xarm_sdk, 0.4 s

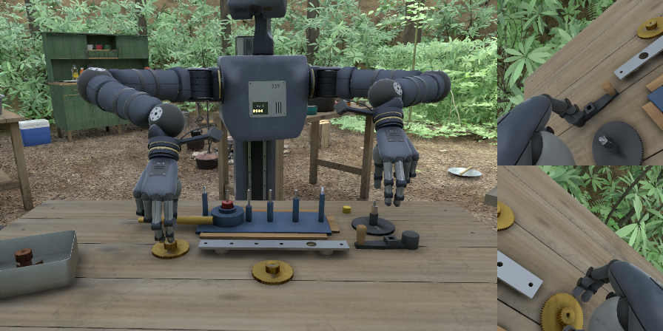R 626 -311 45, 0 0 -100, 98 -21 0, 39, tips 15 20 124, 23 74 125, 6 74 125, -10 40 66, -21 39 60. L 607 148 84, 0 0 -100, -98 21 0, 88, tips 15 4 125, 24 -98 126, 6 -98 126, -10 -40 66, -22 -39 60. Base. Camera 1305 -274 360, -95 17 -27, 18 98 -1
right.set_servo_cartesian([626.2, -311.1, 45.1, -180.0, -0.3, 78.1])
right.set_gripper_position(344)
right.move_thumb(14.8, 19.9, 124.1)
right.move_index(23.4, 73.6, 125.1)
right.move_middle(6.4, 74.0, 125.0)
right.move_ring(-10.0, 40.0, 65.8)
right.move_little(-21.3, 39.0, 59.5)
left.set_servo_cartesian([606.6, 147.7, 83.7, 179.9, -0.2, -101.9])
left.set_gripper_position(775)
left.move_thumb(14.9, 4.3, 124.7)
left.move_index(23.8, -98.1, 125.7)
left.move_middle(6.1, -98.4, 125.7)
left.move_ring(-9.8, -40.1, 66.1)
left.move_little(-21.6, -39.5, 59.7)
base.move(0.0, 0.0, 0.0)

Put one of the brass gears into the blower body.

right.set_servo_cartesian([624.9, -311.6, 35.9, -179.8, 0.2, 78.1])
right.set_gripper_position(347)
right.move_thumb(15.1, 20.1, 123.7)
right.move_index(23.4, 73.7, 125.0)
right.move_middle(6.4, 74.1, 125.0)
right.move_ring(-10.1, 40.0, 65.2)
right.move_little(-21.0, 39.0, 59.7)
left.set_servo_cartesian([606.5, 147.2, 83.7, 179.9, -0.1, -101.9])
left.set_gripper_position(772)
left.move_index(23.7, -97.6, 125.7)
left.move_middle(6.1, -98.6, 125.7)
left.move_ring(-9.8, -40.0, 65.5)
left.move_little(-21.4, -39.5, 59.7)
base.move(-0.1, 0.0, 0.0)
